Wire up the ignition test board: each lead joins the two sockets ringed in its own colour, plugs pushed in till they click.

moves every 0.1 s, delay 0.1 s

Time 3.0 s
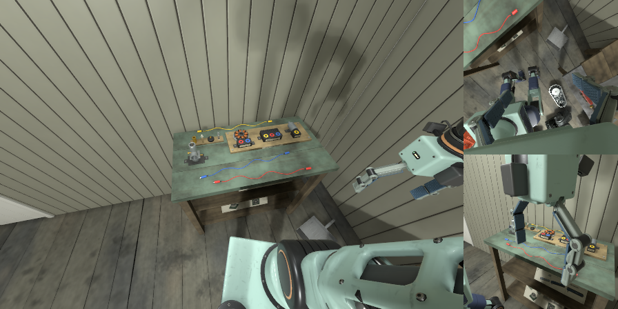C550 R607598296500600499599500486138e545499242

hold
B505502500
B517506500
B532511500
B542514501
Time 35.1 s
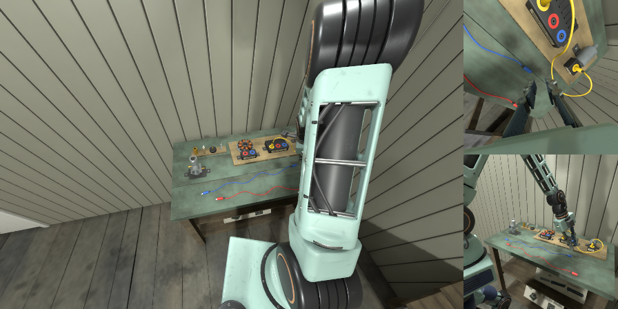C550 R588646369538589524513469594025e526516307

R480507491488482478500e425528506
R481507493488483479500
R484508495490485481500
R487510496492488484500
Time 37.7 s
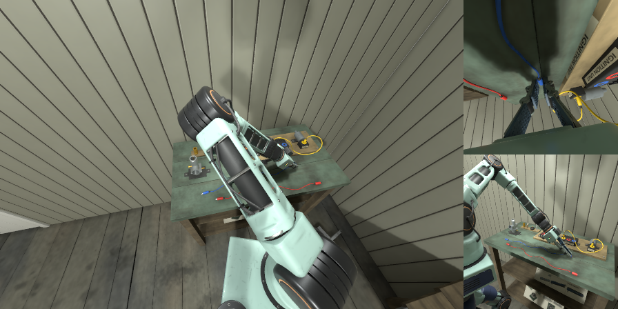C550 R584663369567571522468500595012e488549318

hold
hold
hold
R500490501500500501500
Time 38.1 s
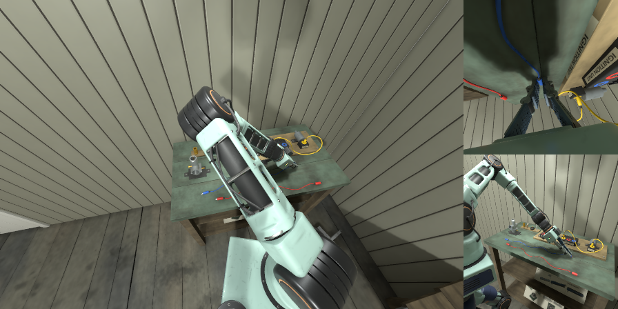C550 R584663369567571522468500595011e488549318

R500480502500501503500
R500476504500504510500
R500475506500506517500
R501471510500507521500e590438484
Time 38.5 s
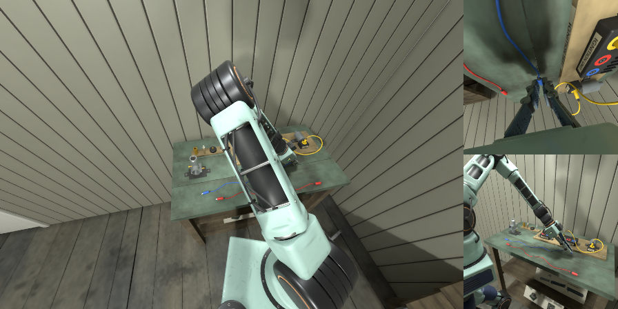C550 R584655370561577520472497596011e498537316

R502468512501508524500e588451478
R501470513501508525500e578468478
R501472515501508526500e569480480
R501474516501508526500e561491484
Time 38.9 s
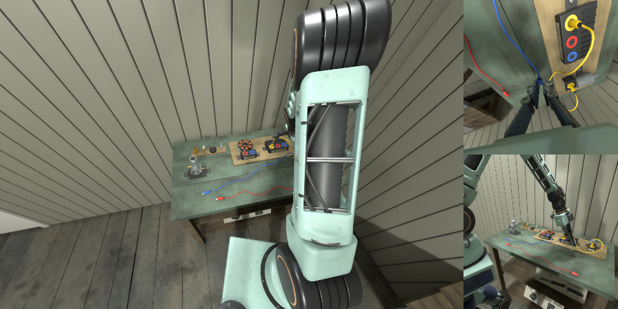C550 R585641376529595515489488599011e540515306

R500475516501508526500e552499490
R500477517501508526500e545505496
R499481519501508525500
R498486522501508526500
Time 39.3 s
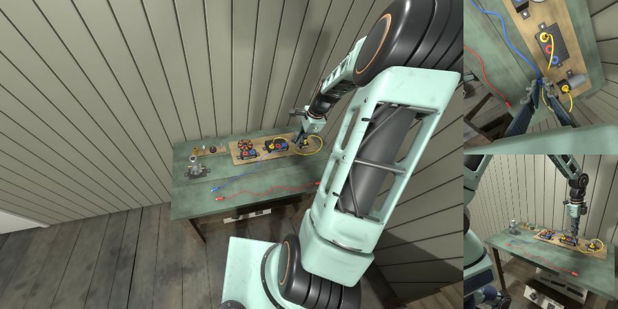C550 R585632382499599514504486599011e555515303

R497492523501508526500
R496500523501508526500
R496508521501508525500
R497516518501509525500
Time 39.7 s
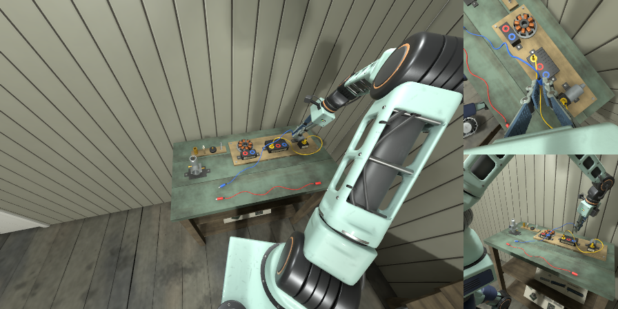C550 R583630392460590518523491597011e575528310

R497521514501509525500
R497525510501508522500
R497528506501506518500
R497526504501504510500
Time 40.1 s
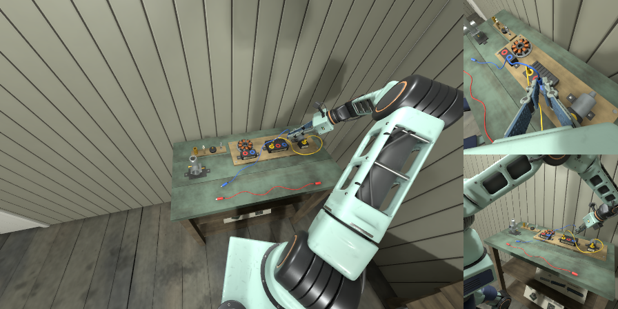C550 R582639397438574524534498594011e587541313

R498521501
R498511500
R499505500
hold
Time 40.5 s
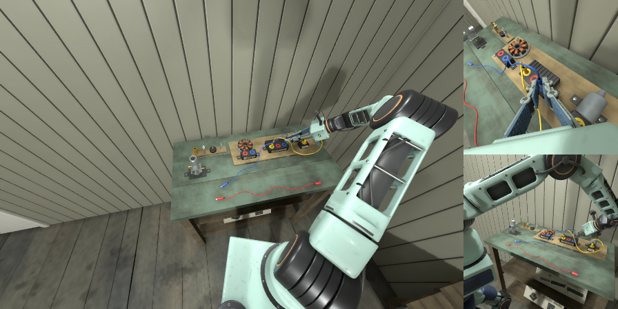C550 R581647397434570526537500593011e592549315

hold
hold
R503503499499500501500
R504507499499500503500
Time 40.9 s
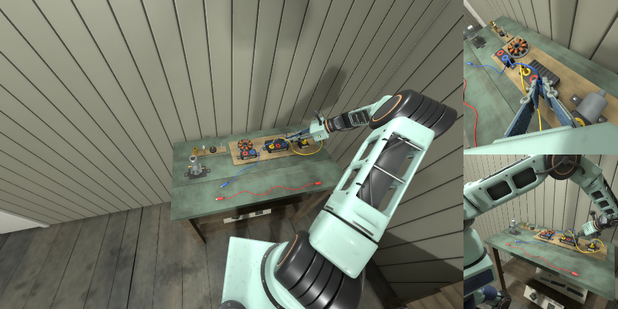C550 R581647397434570526537500593011e592550315

R503509499
R501508500
R501507500
R501508500
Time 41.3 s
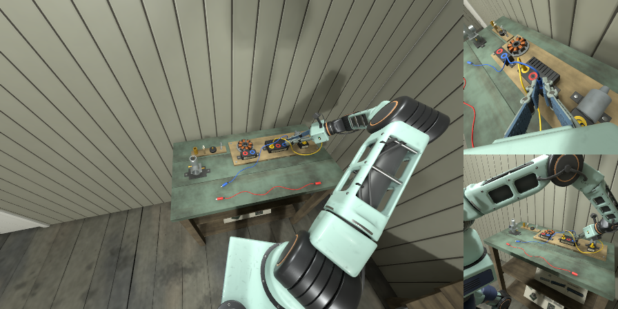C550 R582650397432569526537501593011e594553316

R501509500499500498500
R501511500498500497500
R501513500498500496500
R502516499498500496500
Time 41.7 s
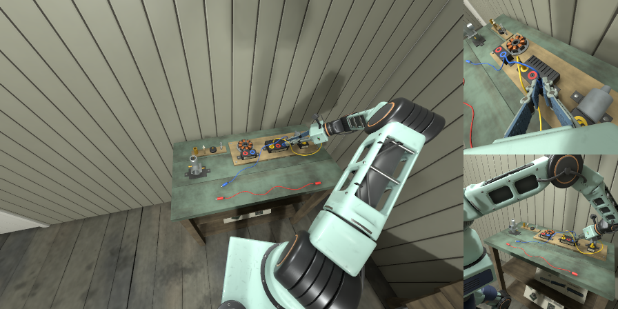C550 R582652398433570525536502593011e594554317

hold
R502512499
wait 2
R502506499499501499500
R501501500500501501500
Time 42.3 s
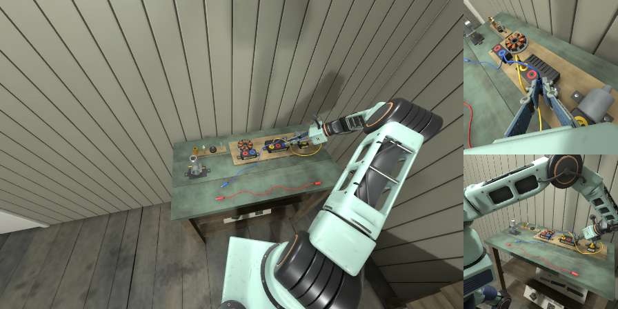C550 R582653398433570525536501593011e594554317

R501499500500500501500
R501497500
hold
hold
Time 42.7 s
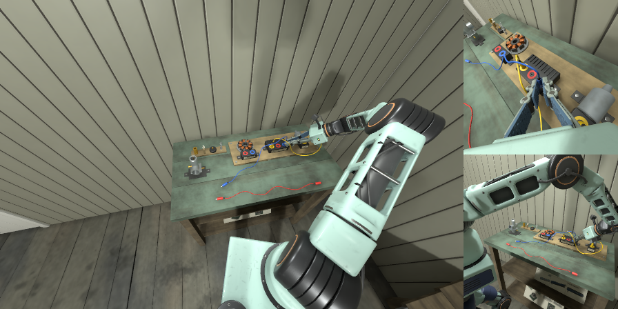C550 R582653397433570525536502593011e594554316

R501499500501500501514
R502499500
R507491498
R511482496499501500500
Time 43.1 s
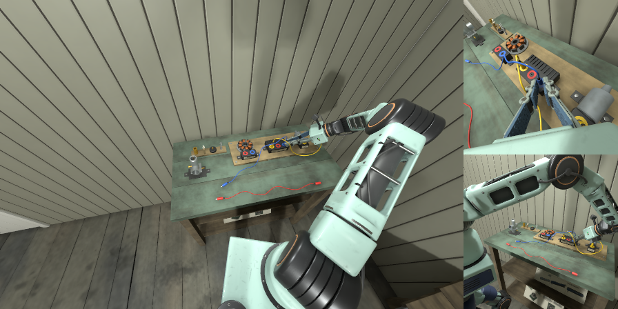C550 R583652397432569525536502593024e595554316

R517469496497503500500
R518461497493505499500
R513453499487510498500
R504449501481516498500e474470501
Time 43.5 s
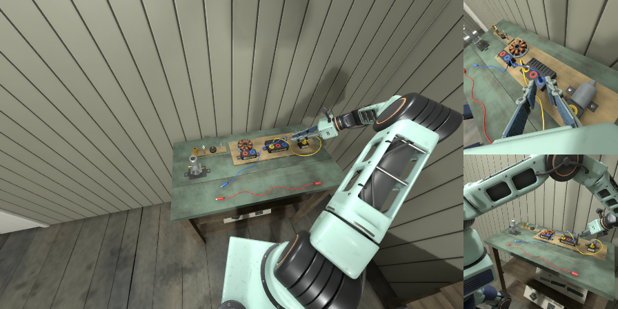C550 R590638396435572524542508590025e592546313

R491450499478519497500
R479457495477518497500
R467469488477518497500
R458483483477519497500
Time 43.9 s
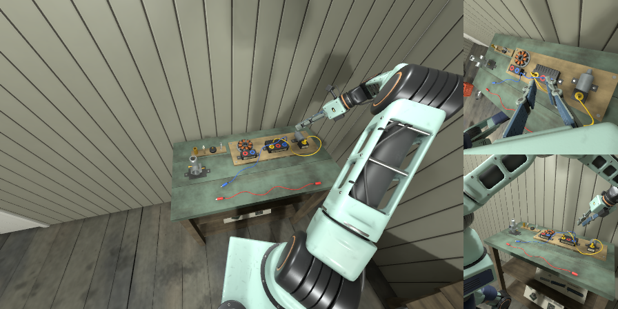C550 R584617394444581517566532568025e576531312

R454496479477519497500
R455505477478519498500
R456511476477519498500
R457514476477518497500
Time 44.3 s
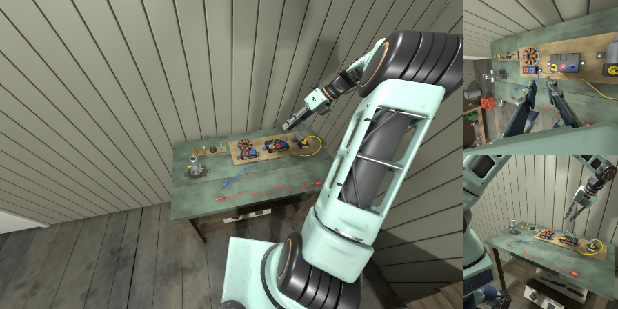C550 R567615386450586506582545537025e565522310

R457517477477518497500
R459518477477519497500
R460520476477519497500
R460521476478519497500
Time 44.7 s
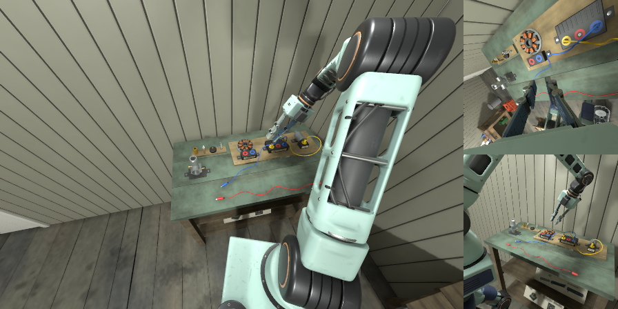C550 R548622376453588490588547496025e553520311

R461523477478519497500
R461523477477519498500
R462525477477519498500
R463526477478519497500
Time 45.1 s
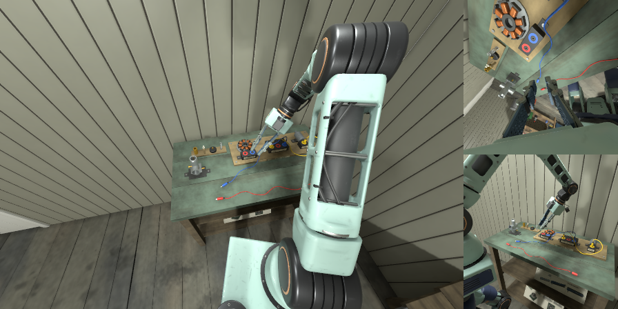C550 R528633365451582472581532452025e544524317

R464527477478519497500
R466527478479518497500e484517516
R469528480482515498500
R471527481486512498500
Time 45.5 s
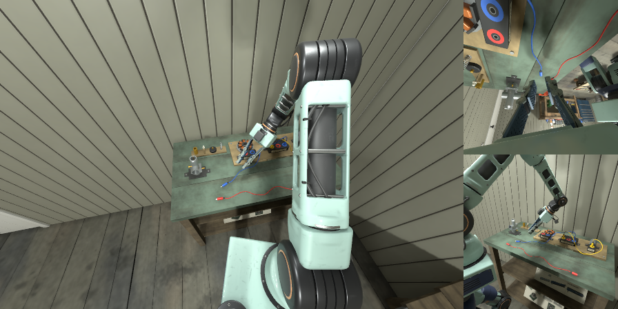C550 R515644356446575462567511427025e539529322

R480522486493507499500
R487516491498502500500
R493509495
R498503498
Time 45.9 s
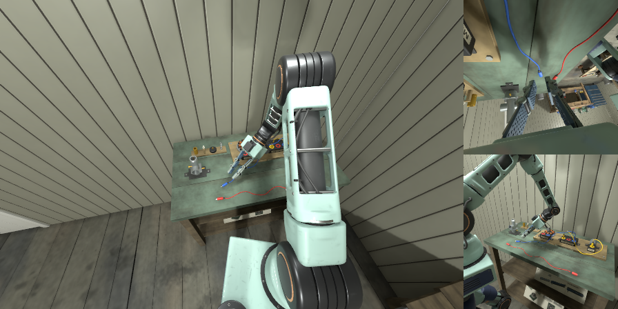C550 R504654350442570459558500419025e535535327

hold
hold
hold
R496505497
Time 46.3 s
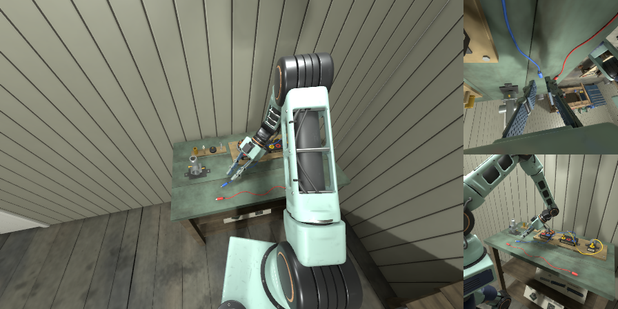C550 R504655349442571459558500419025e535535327

R491511494
R488515491
R487517491500501500500
R488516491
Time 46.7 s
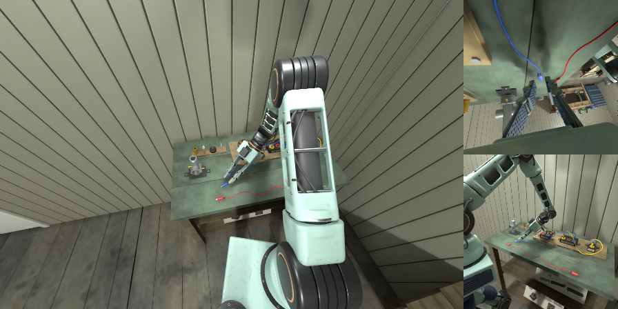C550 R501660347442571459558500419025e534536328

R491512493
R495506497
hold
R500501500
